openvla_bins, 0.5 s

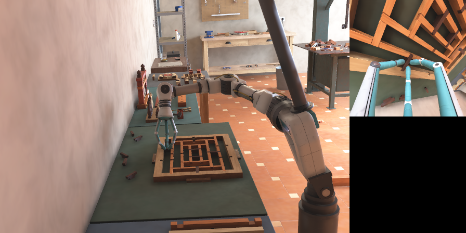R -40 155 1812, 4 98 -17, -5 -17 -98, 15, tips 0 -17 200, 12 7 198, -10 7 199. Base. Camera 710, -6 -95 -29

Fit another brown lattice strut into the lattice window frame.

124 111 119 129 125 129 46 128 122 129 132 131 129 121 132 129 128 128 128
